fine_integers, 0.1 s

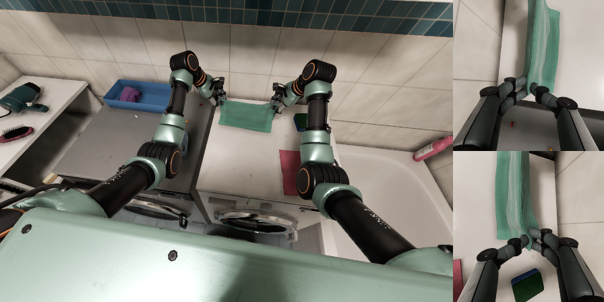R 699 -113 985, 36 33 -87, 92 0 38, 0, tips 0 -7 142, 12 8 145, -12 9 145. L 698 120 985, 33 -44 -84, -93 -1 -36, 1, tips 0 9 146, 12 -11 148, -12 -8 146. Base. Head 9 57. Camera 124 10 1482, 53 8 -84, 15 -99 0
69905,-11310,98539,20529,21954,7856,0,0,-689,14234,1151,812,14518,-1152,861,14497,69760,11986,98515,20118,-21645,8766,142,0,890,14596,1152,-1078,14797,-1151,-846,14639,0,0,0,1492,10005

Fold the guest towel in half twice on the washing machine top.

66274,-11310,100886,21917,22703,6938,0,0,1250,13099,1152,-891,13672,-1151,-916,13590,66127,11918,100970,19785,-20553,7321,0,0,-2087,12784,1151,1499,13426,-1152,1341,13485,-3,5,0,1472,10000
